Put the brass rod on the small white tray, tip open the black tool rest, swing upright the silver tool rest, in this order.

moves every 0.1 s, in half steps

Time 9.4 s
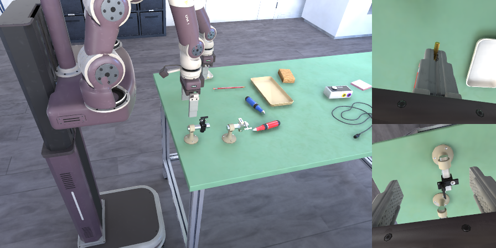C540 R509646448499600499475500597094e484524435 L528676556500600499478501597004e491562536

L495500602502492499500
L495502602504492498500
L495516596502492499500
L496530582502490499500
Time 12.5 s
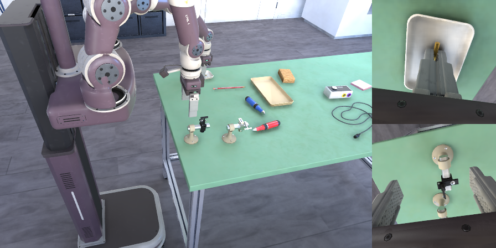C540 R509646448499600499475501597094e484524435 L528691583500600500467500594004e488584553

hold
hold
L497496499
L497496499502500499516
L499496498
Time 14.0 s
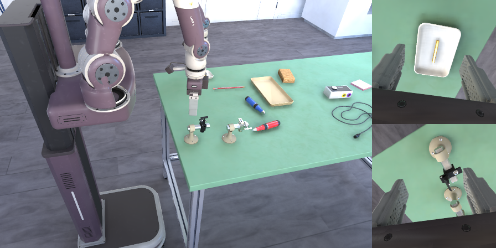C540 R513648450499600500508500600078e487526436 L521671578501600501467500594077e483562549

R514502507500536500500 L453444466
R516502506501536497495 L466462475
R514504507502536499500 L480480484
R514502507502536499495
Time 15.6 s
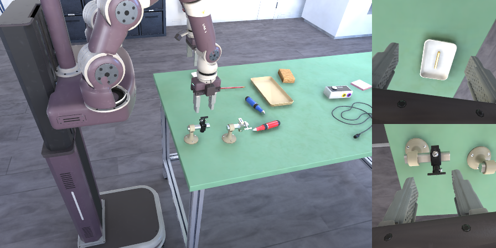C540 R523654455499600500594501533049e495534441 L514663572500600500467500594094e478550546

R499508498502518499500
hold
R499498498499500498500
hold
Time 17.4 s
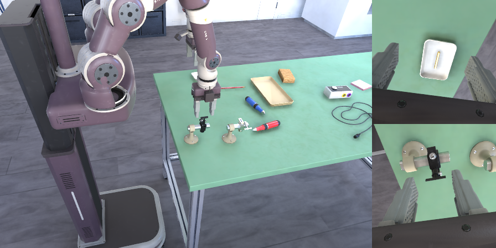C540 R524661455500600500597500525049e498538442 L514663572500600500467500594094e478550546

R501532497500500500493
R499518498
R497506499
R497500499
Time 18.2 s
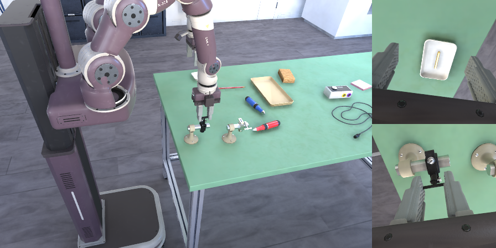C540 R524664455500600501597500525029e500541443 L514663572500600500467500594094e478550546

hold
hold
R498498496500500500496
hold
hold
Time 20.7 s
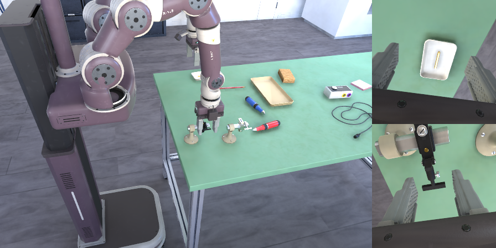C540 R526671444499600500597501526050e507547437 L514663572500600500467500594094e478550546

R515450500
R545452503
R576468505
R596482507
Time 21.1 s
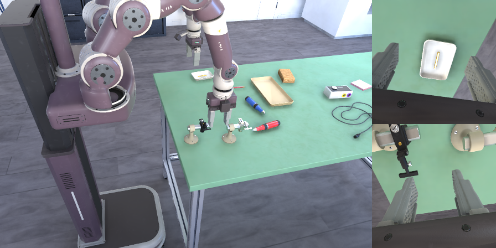C540 R536663445500600500597500526050e506543435 L514663572500600500467500594094e478550546

R601494507502500499500
R600498505
R594498506
R574496505
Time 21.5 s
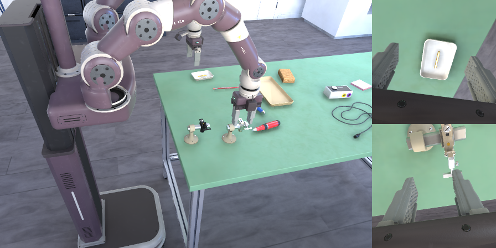C540 R561662447499600500597501525050e514552434 L514663572500600500467500594094e478550546

R554498503
R527498502
R506498499
hold
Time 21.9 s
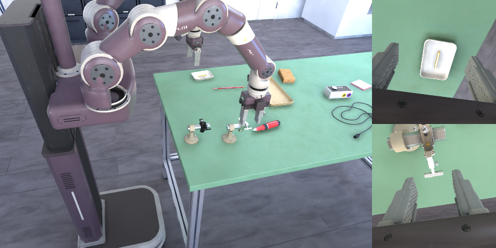C540 R566662447500600500597500525050e517556434 L514663572500600500467500594094e478550546

hold
R498520496
R498540494499498498500
R498542494
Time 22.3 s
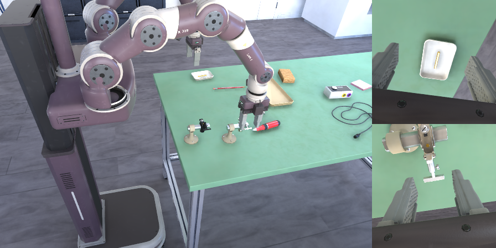C540 R566668446500600500596500526050e518559434 L514663572500600500467500594094e478550546

R499534498500500500492
R499520498
hold
R497500499
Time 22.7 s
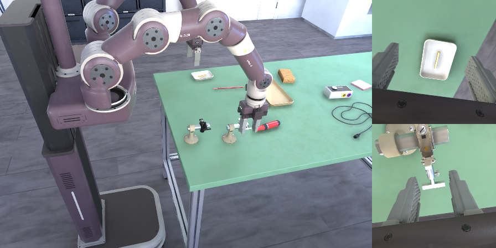C540 R566672446500600500597500526042e519563434 L514663572500600500467500594094e478550546

hold
R497498499499500498485
hold
hold
hold
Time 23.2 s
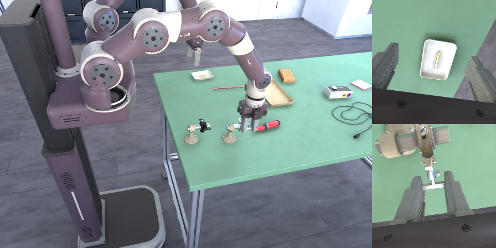C540 R566672446500600499597500526030e519563435 L514663572500600500467500594094e478550546

R497492499502500499496
R496484502
R496476506
R494472511
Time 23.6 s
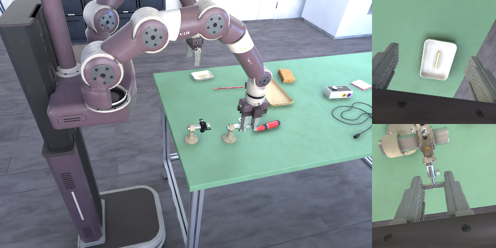C540 R566669447501600500596500526030e518561435 L514663572500600500467500594094e478550546

R491474519
R490476524
R489484526
R488490527
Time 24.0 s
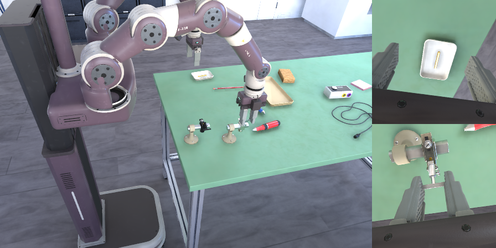C540 R564665452500600499596500527030e516558438 L514663572500600500467500594094e478550546

R490494522
R490498517
R490500513
R492500508
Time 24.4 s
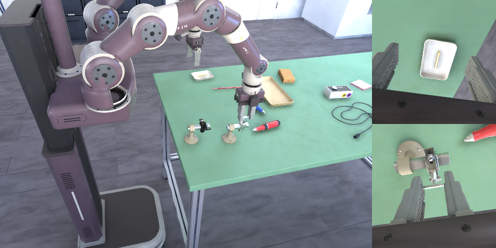C540 R563665456501600499596499526030e515558440 L514663572500600500467500594094e478550546

R493500505
R494498502501500502520
hold
hold
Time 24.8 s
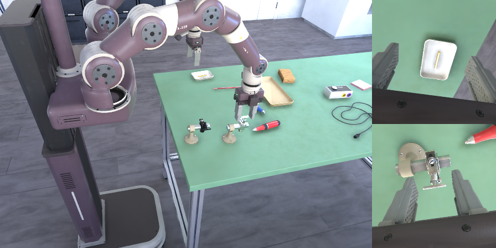C540 R563665457500600500597500526050e515558440 L514663572500600500467500594094e478550546

hold
hold
hold
hold
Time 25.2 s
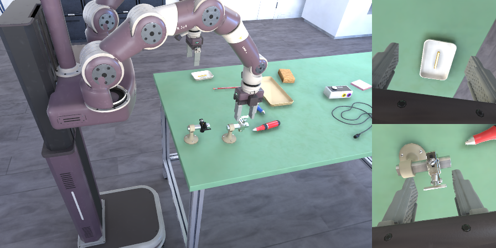C540 R563665457500600500597500526050e515558440 L514663572500600500467500594094e478550546

R497474497
R493446494502500499515
R482428479
R472420464500500500520
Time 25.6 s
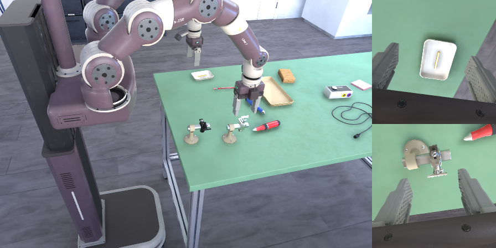C540 R561655456501600501597499526065e512550438 L514663573500600500467500594094e478550546

R462424451
R458434446498500501510
R464450452
R474464465
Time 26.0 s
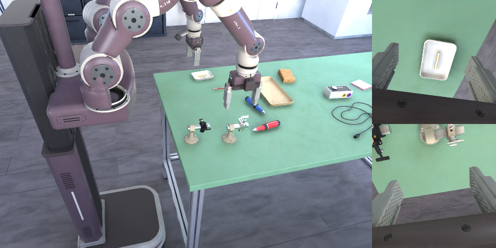C540 R553641446501600500596499526094e503536431 L514663572500600500467500594094e478550546

R486480482
R495494493
hold
hold
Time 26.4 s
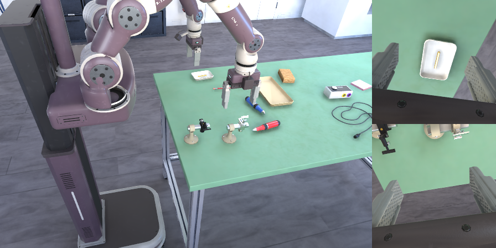C540 R552639444500600500597500526094e502534430 L514663572500600500467500594094e478550546

hold
hold
hold
hold
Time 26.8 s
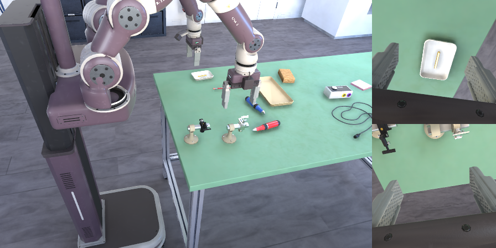C540 R552639444500600500597500526094e502534430 L514663572500600500467500594094e478550546

hold
hold
hold
hold
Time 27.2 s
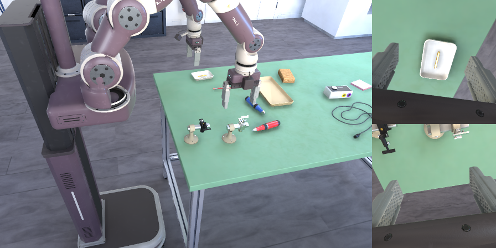C540 R552639444500600500597500526094e502534430 L514663572500600500467500594094e478550546

done
